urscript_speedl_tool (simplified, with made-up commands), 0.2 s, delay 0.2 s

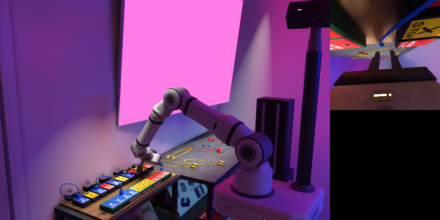R -38 601 1633, 43 59 68, -84 -1 54, 28. Base. Camera 654, 0 18 98, 100 0 0

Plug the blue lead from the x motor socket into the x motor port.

speedl(in_tool([-0.011, -0.017, 0.047, 0.01, 0.42, 0.00]), a=5)
rq_move(191)
set_base([0.000, 0.000, 0.00])
